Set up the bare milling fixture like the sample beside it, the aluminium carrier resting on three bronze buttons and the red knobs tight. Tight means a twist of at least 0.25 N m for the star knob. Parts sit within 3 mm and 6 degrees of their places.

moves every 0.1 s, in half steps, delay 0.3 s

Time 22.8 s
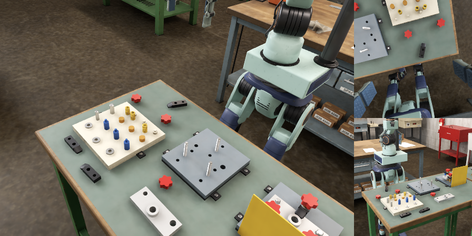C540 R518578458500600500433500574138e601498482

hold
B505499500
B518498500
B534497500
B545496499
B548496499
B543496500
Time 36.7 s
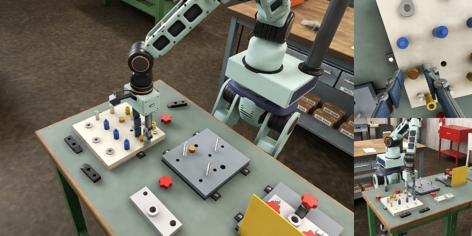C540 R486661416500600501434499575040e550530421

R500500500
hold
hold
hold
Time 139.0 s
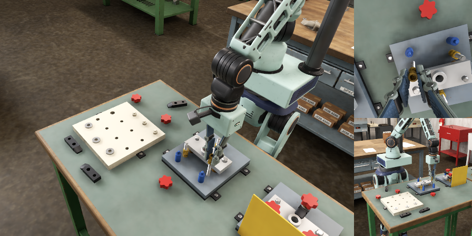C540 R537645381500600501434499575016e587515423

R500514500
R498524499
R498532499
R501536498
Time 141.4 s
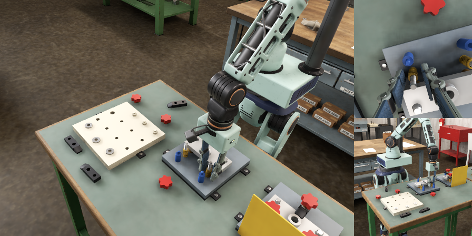C540 R537659381500600501434499575033e583521416

R496436500500496500500e519474530
R488440501500492500500
R469458500501486498500
R441476502503476499500
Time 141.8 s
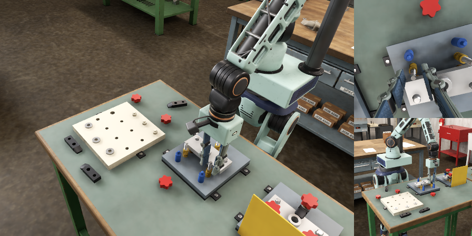C540 R537650381500600500434500575033e585517421

R417496501502462501500
R406510500500448500500
R404520503500440500500
R404522503500436500500
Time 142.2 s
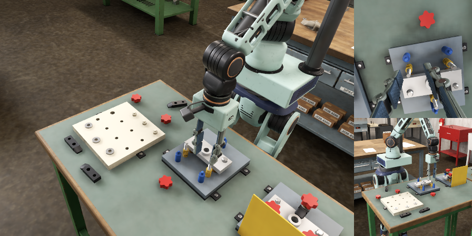C540 R530640382500600501426500567044e583514424

R405520502497434501500
R406520500497436501500
R405522502499436502500e430542496
R405522502499436502500e432546497
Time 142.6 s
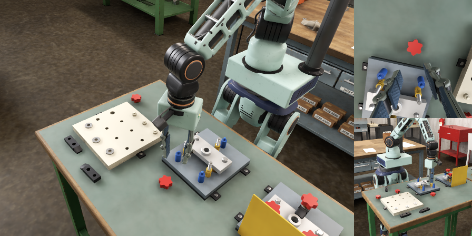C540 R510644382501600502404500529044e567521421

R405520502499436502500
R405520502499436502500
R405522502500438500500
R405522502500444500500
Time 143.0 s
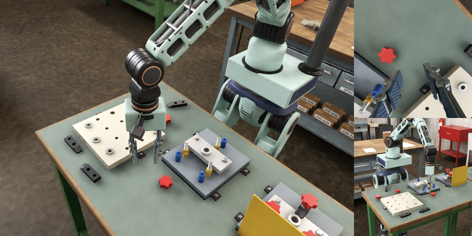C540 R489649382501600501402501480044e551530421

R412520501497458501500
R423516502497470501500
R436514502499482502500
R451512500499492502500
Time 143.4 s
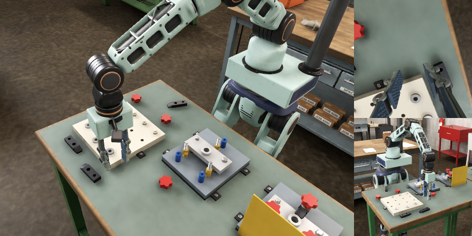C540 R466654383501600502424502435044e531547424

R467506499
R480504499
R492502498499500502500
hold
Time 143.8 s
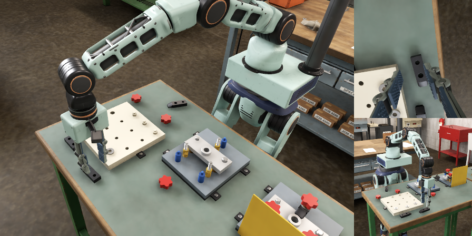C540 R454657383501600501432502427044e524557425

hold
R500504500
R498512499499502502500
R498522499
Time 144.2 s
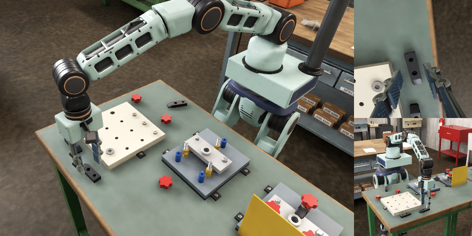C540 R451657383501600501432501427044e523560425

R500528500500502500500
R500528500
R500524500
R500518500
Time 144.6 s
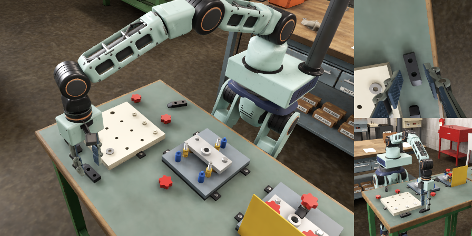C540 R451661383500600501431501427044e522562425

R500512500
hold
hold
R500500500500500500460
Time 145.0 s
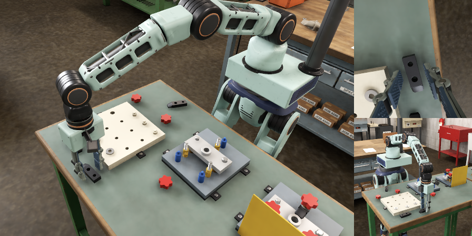C540 R451665383500600501431501428044e522564425

R500500500500500500460
R500500500500500500460
R500500500500500500463
hold
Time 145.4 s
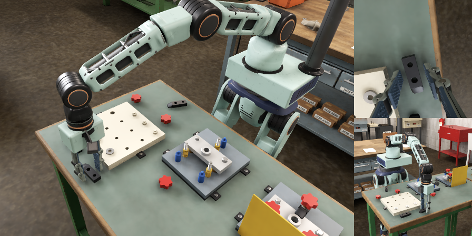C540 R451666383500600501431501428042e522565425

hold
hold
hold
R500490500
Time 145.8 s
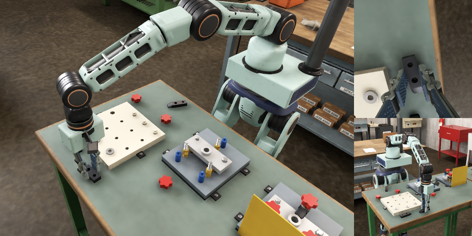C540 R451666383500600501431501428023e522565425

R502476501
R512454504500504500500
R529438505500508500500
R553434511500524500500
R574442517500544500500e564400494
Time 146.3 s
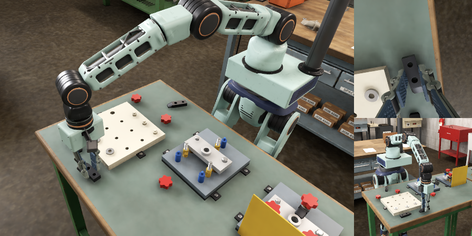C540 R451663383500600501431501428023e523560425

R580456518501558498500
R579466517501566498500
R576474518501566498500
R576476518501568498500
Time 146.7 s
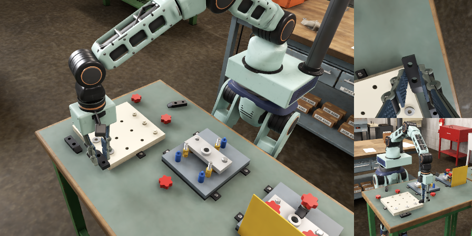C540 R462651385500600500419500442023e532544425

R574476517503566499500
R577478516503568499500
R577478516501568498500e568460498
R576478518501568498500
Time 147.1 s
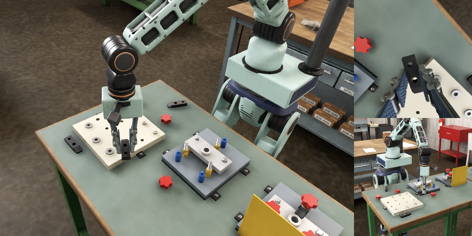C540 R479644389499600500401499489023e546529425

R576478518501566498500
R580478518501564498500
R582484519501554498500
R579492517501538498500
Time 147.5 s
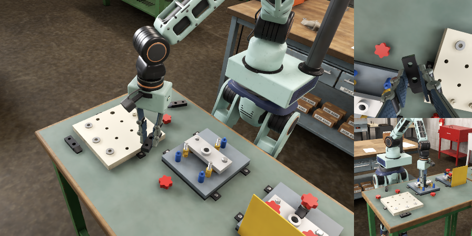C540 R496640393499600500408499540023e561520425

R561508513501522498500
R540522509501510498500
R520524505
R508518502
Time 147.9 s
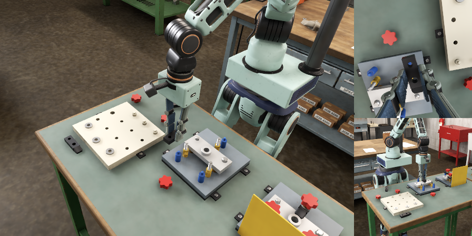C540 R513636397500600500431500572023e574512430

R500510500
hold
hold
hold
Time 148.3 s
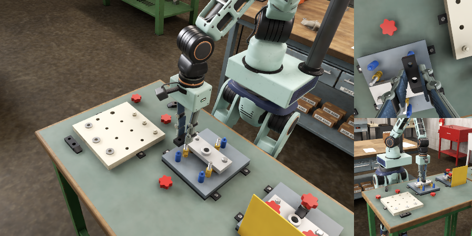C540 R519641398500600501434500575023e576512430

R500504500
R500512500
R500516500
R500514500
R500510500
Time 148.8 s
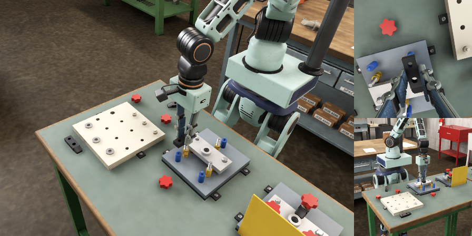C540 R519642398500600501434500575023e575512429

R500508500
hold
R502502501
hold
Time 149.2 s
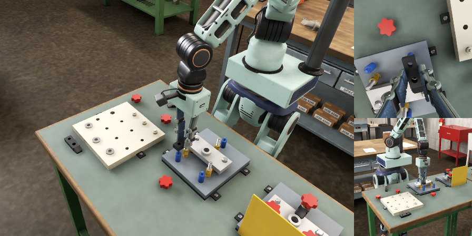C540 R519645398500600501434500575023e574514427

hold
R500506500
R500514500
R500522500
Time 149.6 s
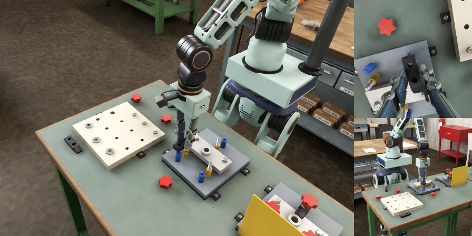C540 R519646398500600501434500575023e574514427

R498524499
R500520500e499512484
R500514500499500502500e502508487
Re502502496
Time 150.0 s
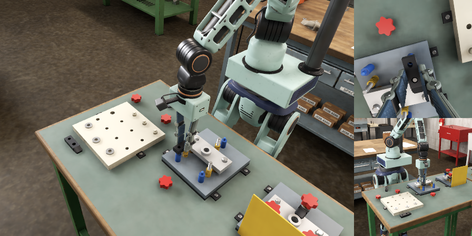C540 R519649398501600501434500575023e573515426

hold
R500502500
hold
R500502500500500500517
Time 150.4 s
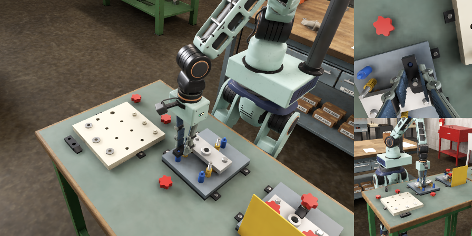C540 R519652398500600501434500575023e572517424

hold
hold
hold
R500500500
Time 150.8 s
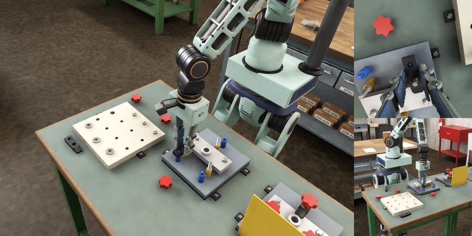C540 R519652398501600501434500575030e572517423

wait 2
R500492500
R499480502
R500460504
R501448512500500500504
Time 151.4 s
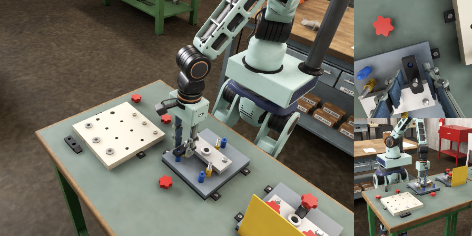C540 R519652398500600501434500575040e572517423

R500454531502502501500
R499464551502504501500
R498482575500508500500
R497500590500512500500
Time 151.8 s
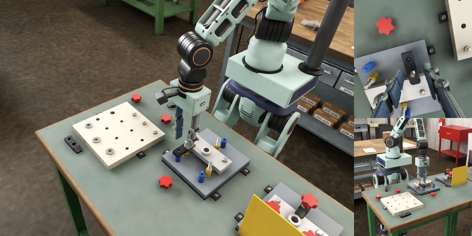C540 R519643400500600501434500575043e575513428

R496516597500516500500
R498524597501518498500
R498530597501520498500
R498532597502522501500
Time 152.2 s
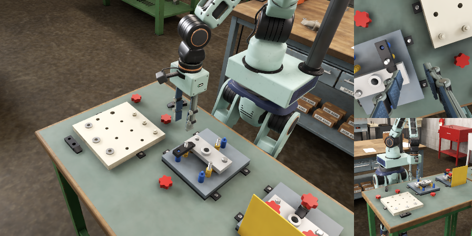C540 R518641420500600500441500581044e575506440

R496532597502520501500
R496532597502520501500
R497532595500520500500
R499532591500518500500e455510518
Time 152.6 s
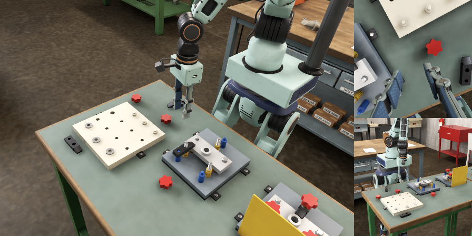C540 R518647438500600500453500588044e570506444

R498528584503514499500
R497524572503510499500
R500520558
R499516547502502501500
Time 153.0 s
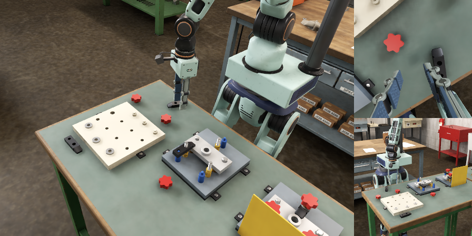C540 R518655461500600500467500594044e559508449

R499510529
R500506518
R500502509500500500500
hold
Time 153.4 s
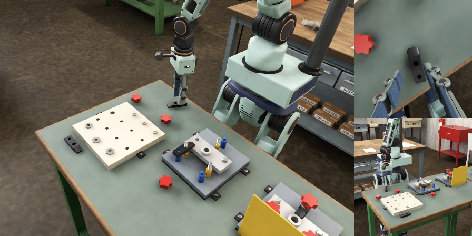C540 R518658471500600501469499595044e552509454

hold
hold
R501508498
R501516498
R501524498
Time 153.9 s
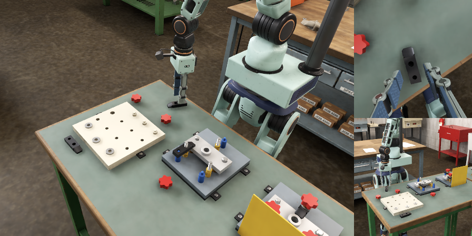C540 R518658472500600501469500595044e551509455

R499528497
R500526500
R500516500
R500508500
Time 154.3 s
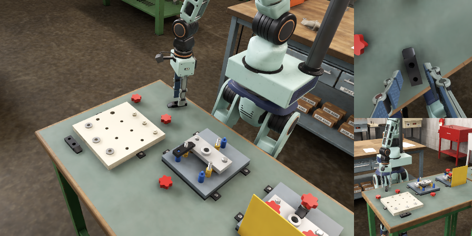C540 R518662472500600501469499595044e548511455

hold
hold
R500500500500500500460
R500500500500500500460
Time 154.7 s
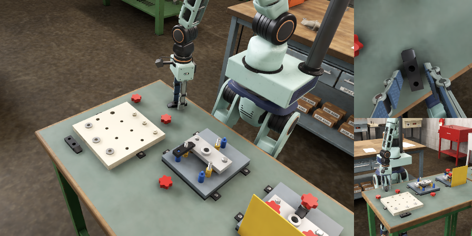C540 R518666472500600501469499595044e544513456

R500500500500500500460
R500498500500500500468
hold
hold
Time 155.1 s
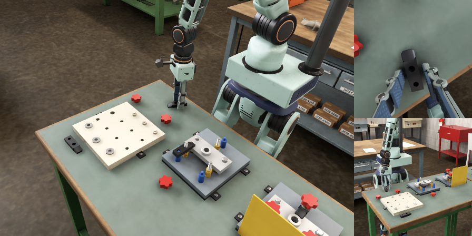C540 R518666472500600501469499595032e544513456

R500500500
hold
hold
hold
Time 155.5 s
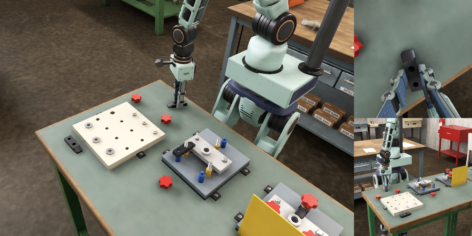C540 R518666472500600501469499595023e544513456

R500490500
R502476496
R505460485
R510448467500498500500
R516446441500494500500
R524452420500488500500
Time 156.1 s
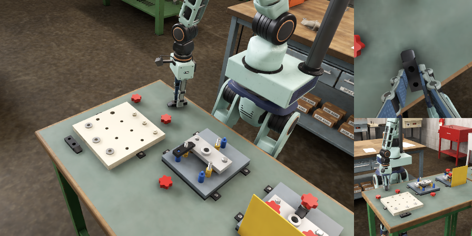C540 R518663472500600501469500595023e546512455

R530460410500482500500
R535464403500480500500
R539468405500480500500e563488491
R541466404498478499500e558488500
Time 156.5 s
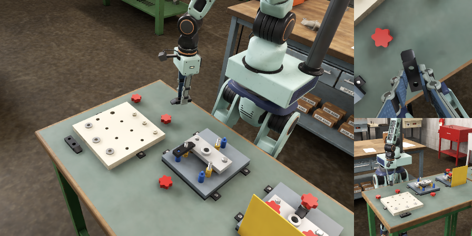C540 R521652460500600501465499594023e563505451

R548466405498478499500
R549466411498478499500
R553466412498478499500
R554470415499480497500
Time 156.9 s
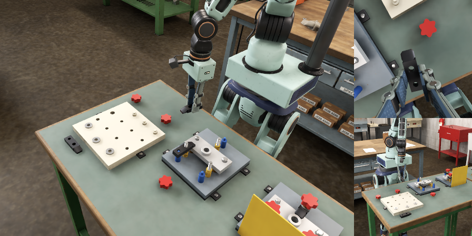C540 R529645439500600501450499587023e578502449

R553478426499486497500
R548490437498492499500
R538506452498496499500
R525520468
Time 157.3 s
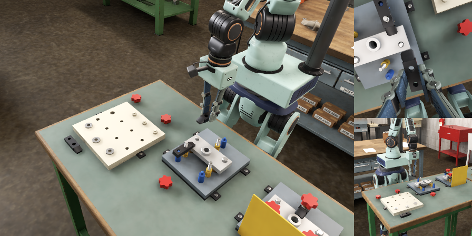C540 R542637418500600501436499577023e587500452

R513524484
R503518495
hold
hold
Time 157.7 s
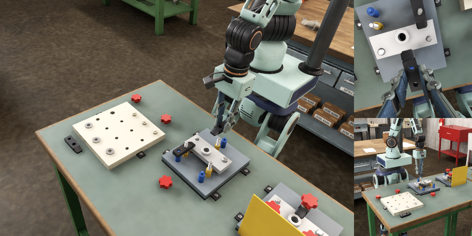C540 R549639409500600501434499575023e589501448

hold
R500506500
R500514500
R500516500
